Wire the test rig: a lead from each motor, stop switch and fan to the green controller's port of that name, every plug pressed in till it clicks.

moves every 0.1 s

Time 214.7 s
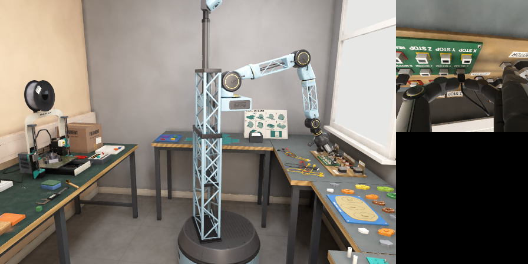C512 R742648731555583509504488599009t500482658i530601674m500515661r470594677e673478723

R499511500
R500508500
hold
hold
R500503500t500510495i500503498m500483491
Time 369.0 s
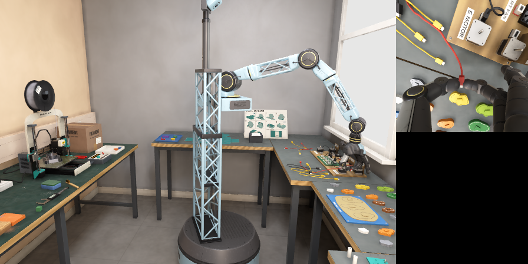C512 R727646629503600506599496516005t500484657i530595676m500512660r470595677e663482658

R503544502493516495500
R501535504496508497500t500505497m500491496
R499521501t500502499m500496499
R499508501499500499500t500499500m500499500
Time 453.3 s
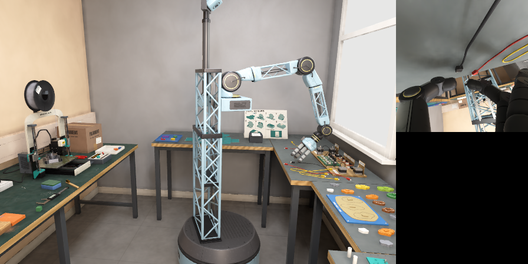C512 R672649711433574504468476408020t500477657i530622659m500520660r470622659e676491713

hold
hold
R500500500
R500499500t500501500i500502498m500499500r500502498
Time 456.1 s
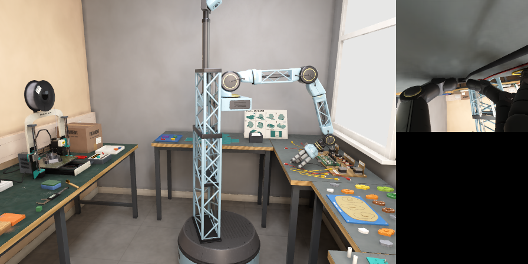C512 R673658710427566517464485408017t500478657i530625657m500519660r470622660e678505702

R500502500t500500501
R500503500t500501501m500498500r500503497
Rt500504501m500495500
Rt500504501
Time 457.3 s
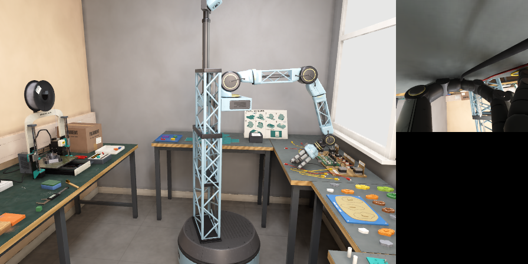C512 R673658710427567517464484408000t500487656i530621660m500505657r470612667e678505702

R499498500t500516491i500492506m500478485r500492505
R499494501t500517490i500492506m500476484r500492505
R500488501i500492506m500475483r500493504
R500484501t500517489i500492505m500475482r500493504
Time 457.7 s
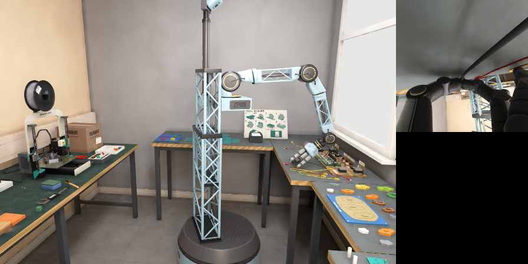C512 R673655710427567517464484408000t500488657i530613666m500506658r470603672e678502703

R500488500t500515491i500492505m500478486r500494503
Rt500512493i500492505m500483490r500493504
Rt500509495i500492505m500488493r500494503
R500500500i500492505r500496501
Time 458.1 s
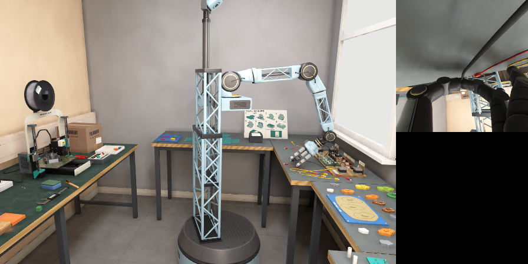C512 R673653710427567517464484408000t500488658i530604672m500506659r470596677e678499702

Ri500491504r500500499
Ri500491504m500487493r500499500
hold
hold
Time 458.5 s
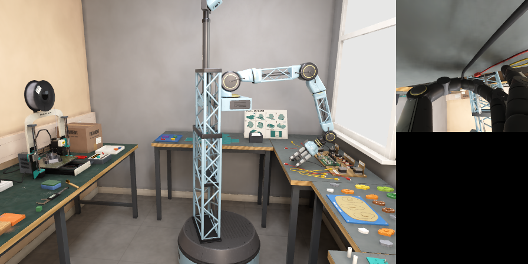C512 R673653710427566517464484408000t500488658i530594676m500506659r470594677e678500702

Ri500499501
hold
Rr500501500
hold
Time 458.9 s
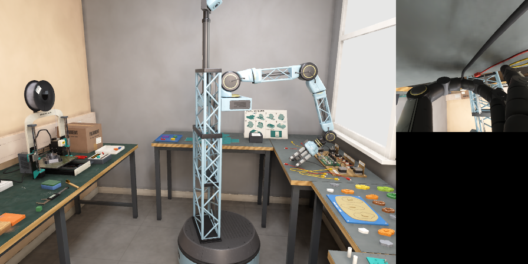C512 R673653710427566517464484408000t500488658i530594677m500506659r470595677e678500702

hold
R500506500
R500511500
R500511500
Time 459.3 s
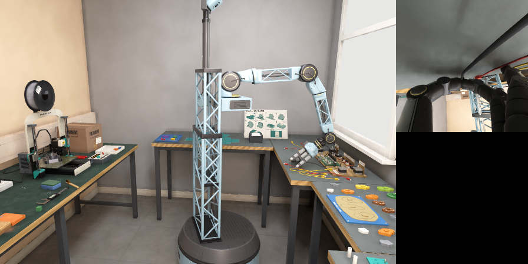C512 R673655710427566517464484408000t500488658i530595676m500506659r470595677e678502702

R500507500i500501500
Rt500505496i500506497m500494495r500508496
Rt500496499i500513493m500505499r500521488
Rt500491500i500525484m500513501r500521487
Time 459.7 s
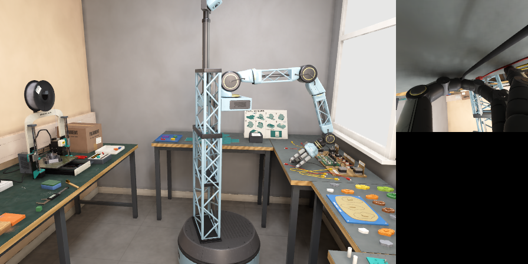C512 R673656710427566516464482409000t500486658i530604671m500508658r470609669e678503704

Rt500490500i500522485m500514501r500515490
Ri500517487m500510501r500506495
Ri500507494r500506495
hold
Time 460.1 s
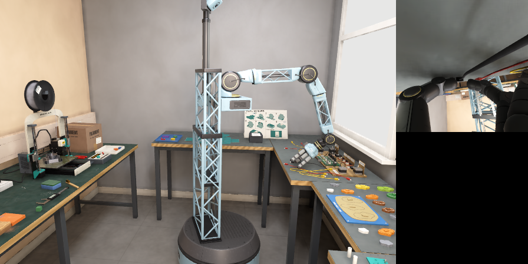C512 R673657710427566517464484408019t500478657i530625657m500520660r470617664e678504703

Rr500505496
R500500500i500502498r500505496
R500499500i500504496r500505496
R500495500i500504496r500505496e499495496
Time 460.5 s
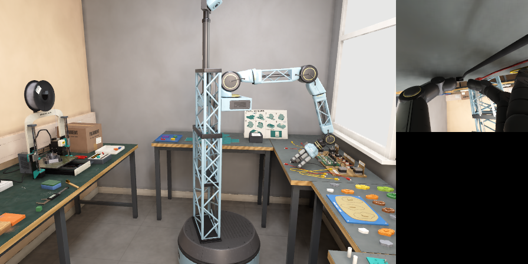C512 R673656710427566517464484408020t500477658i530622659m500520660r470622659e678503702

R500489500
R500483500i500504496
R500480500i500503497r500502498
R500487500
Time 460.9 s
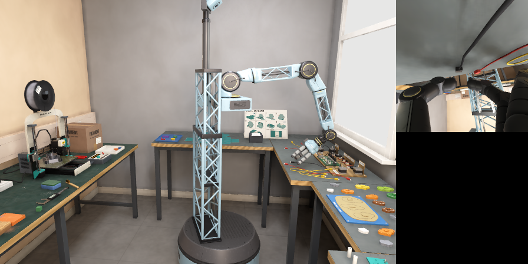C512 R673649710428567517464485408020t500477658i530622660m500520660r470623659e677497702

hold
hold
R500500500
R499501500r500502498
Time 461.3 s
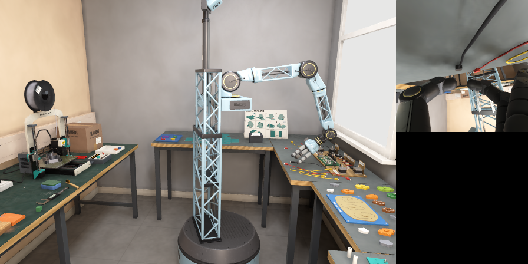C512 R673649710427567517464484408020t500477658i530621660m500520660r470623659e677496702

R497511502502498500500t500502499i500502498m500497499r500501499
R496521504503497500500t500501500i500504497m500499500r500502498
R497522504502498500500t500502499i500503497m500498499r500502498
R499517502t500500501i500504496m500501501r500504496
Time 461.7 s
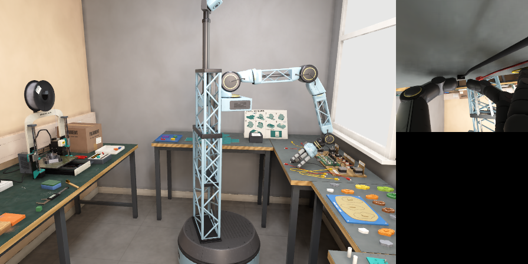C512 R671657711427566517467487407017t500479657i530623658m500519659r470621660e678503702

R499509500i500502498
R499504500
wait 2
Rt500501501m500498500r500503497
Rt500504501m500495500
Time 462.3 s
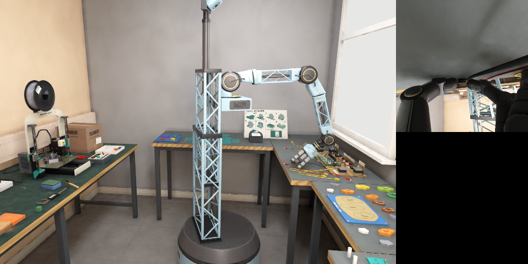C512 R671658712427566517466487407017t500479657i530625656m500519660r470622660e678505702

Rm500495500
Rt500504501m500495500
Rt500502499i500498501m500495497r500503497
Rt500502498i500495504m500493496r500502499
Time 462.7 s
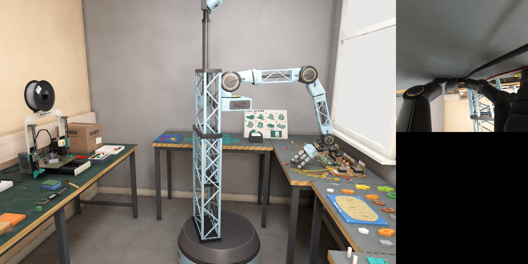C512 R671658712427566517466487407010t500482658i530625656m500516661r470621661e678505702

Rt500503498i500494505m500492496r500500499
Rt500504498i500496504m500492496r500499500
R500501500501500500500t500505498i500495504m500491496r500495504
R499498500i500493505m500490495
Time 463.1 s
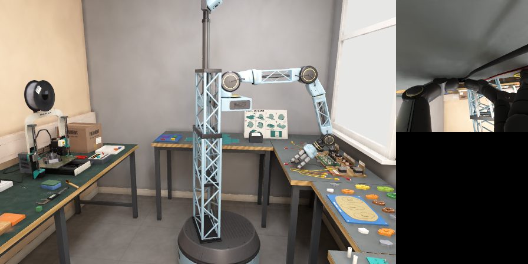C512 R671658711427566517467487407010t500482657i530624658m500515660r470619661e678505702

R499494500t500506497i500492506r500495504
R499488500t500507497i500495504m500489494r500495503
R500484500i500497503m500488494r500496503
R501488500t500508496i500496503m500487493r500496503
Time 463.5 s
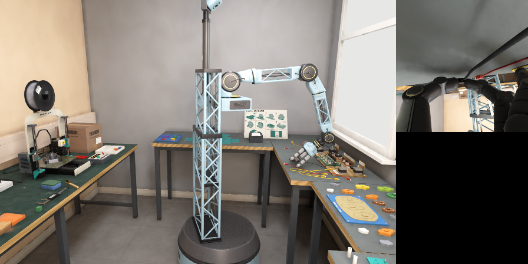C512 R671654711427566517466488407010t500482658i530617663m500515660r470613666e678500702

Ri500493505r500493504
Rt500509495i500492505m500486492r500492505
Ri500492505r500492505
R500497499i500492505r500492505
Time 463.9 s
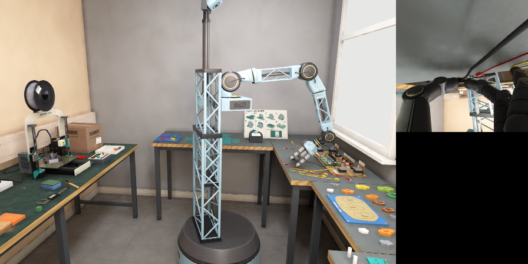C512 R671653711427566518466488407009t500482658i530609668m500515660r470605671e678499702

R502483498500500496500i500493504r500493504
R505467496501501491500i500492504e491454489
R510460493502501486500t500510495i500493504m500484491r500497501
R515462489502501483500i500494503r500498501
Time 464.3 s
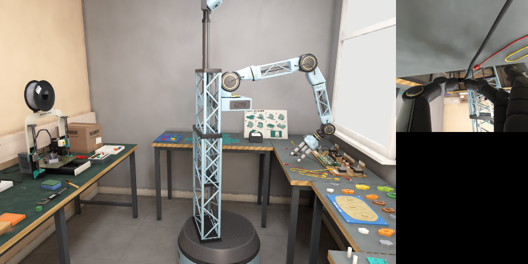C512 R674642710436574519464494407009t500482658i530599674m500515661r470598675e674483698

R521465487501501480500i500495503m500485491r500497501
R531470480501501474500t500511494m500483490
R541476474501501469500t500512493m500480488
R546485470499500467500t500513492m500479487
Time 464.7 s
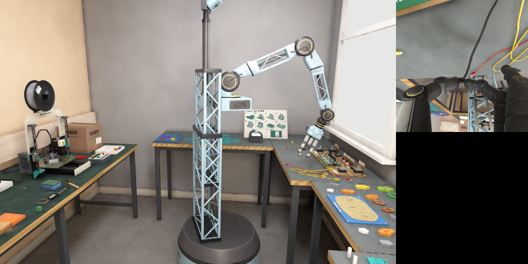C512 R688629702467592522464509407009t500482658i530595676m500515661r470595676e664459689

R548493469497500466500t500514491i500502499m500477486r500502499
R548497471495500467500t500515491i500504498r500504498
R548499469492500468500m500476485r500504498
R550500470489499470500i500503498m500476484r500503498
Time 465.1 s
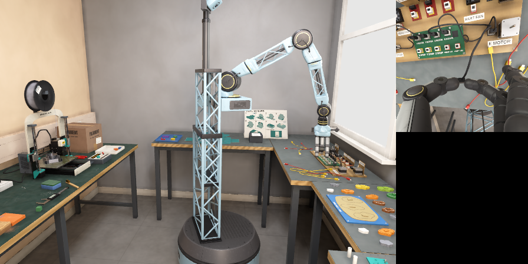C512 R709627689513598515472518406009t500482659i530598675m500515661r470598675e656452674

R551501471487499472500t500516490i500502499m500475483
R552502471485500475500e510515503
R553503470483501478500t500517489m500474482
R554504471483501482500
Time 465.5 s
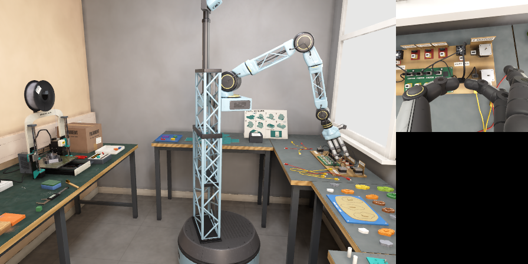C512 R733627676547588496478507403009t500482659i530600674m500515661r470599674e659458674

R553507472483501485500i500498501m500473481r500499501
R545519475484502488500t500518488m500472480r500498501
R535533481485502491500
R521537490490502495500t500519487i500497501m500471479r500497501
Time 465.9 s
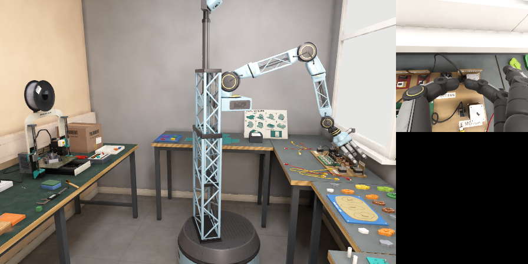C512 R752634664561576477477490403009t500482659i530598675m500515661r470598674e669473688

R508534497
R501521500
R500510501499500499500t500519488i500498501m500471480r500498501
Rt500517489m500474482
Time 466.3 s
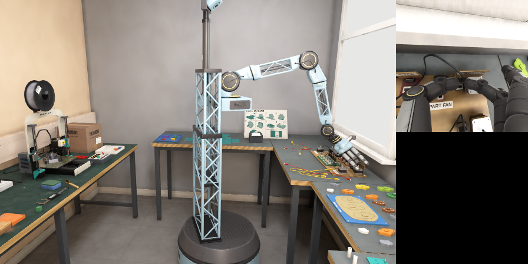C512 R755643664563573474476486404009t500482659i530595676m500515661r470596675e673483691

Rt500514492i500496502m500478487r500496502
R499500500t500510494i500495502m500484491r500495503
Rt500509494i500498501m500485491r500498501
R496505500501499501500i500501500
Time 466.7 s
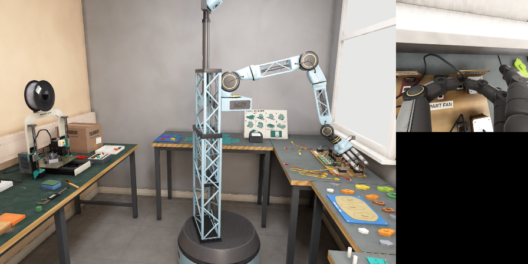C512 R754644664563573474476486404009t500482659i530591678m500515661r470591678e673483691

R493512500502499501500r500502499
R493511499502499501500
hold
Ri500501499r500502499
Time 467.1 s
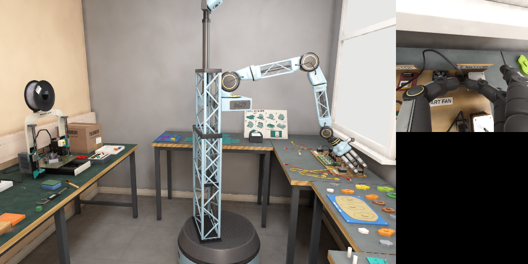C512 R752647664562574476477488403009t500482658i530593677m500515661r470593677e673485688

hold
hold
R500501500
R500502500
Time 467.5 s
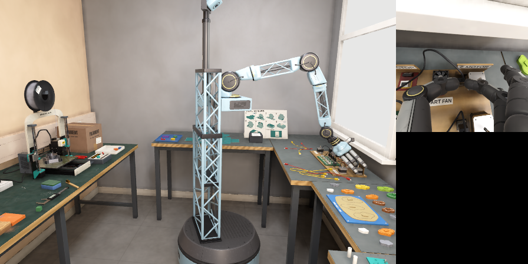C512 R752647664562575476477488403009t500482658i530594676m500515661r470594676e673485687

R499503500
R499503500
Rt500510494m500483490
Rt500512493m500480488
Rt500514492m500477486
Rt500516490m500475483
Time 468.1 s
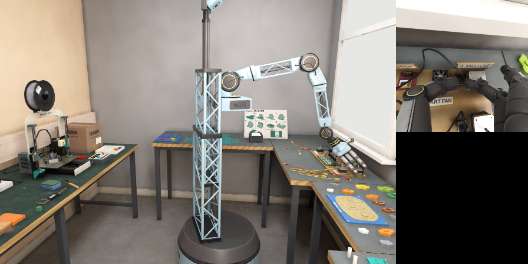C512 R752648664562574476477488403009t500482658i530594676m500515661r470594676e673486687

Rt500518489m500471480
R500503500t500519488m500470479
R500504500
R499505500
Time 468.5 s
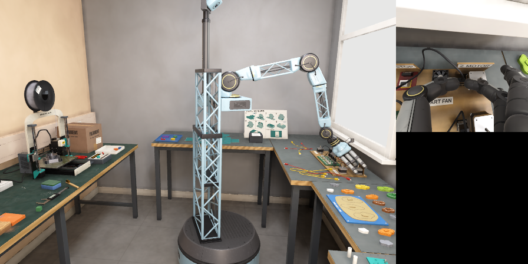C512 R752648664562574476477488403009t500482658i530594676m500515661r470594676e673486687

R499506500
R500506500
R500505500
hold
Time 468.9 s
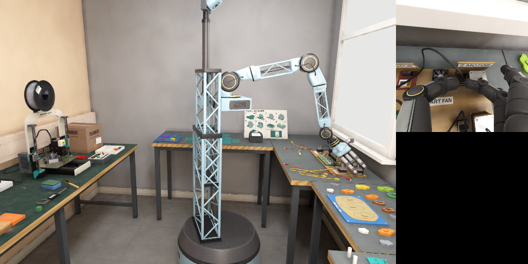C512 R752649664562574476477488403009t500482658i530594676m500515661r470594676e673487687

hold
R500506500
R500507500
R499508499498500501500
R499509499496500501500
R499510499495500501500
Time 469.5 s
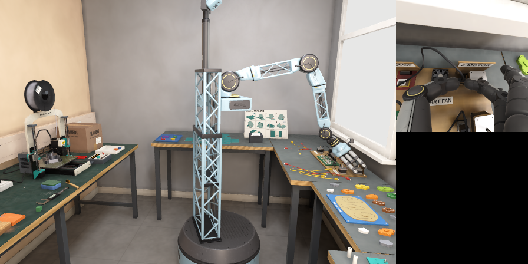C512 R752649664562573473478484404009t500482658i530594676m500515661r470594676e674487691

R499510498496500501500e505510520
Re504509514
R499509498499501501500e502507504
Re501506499
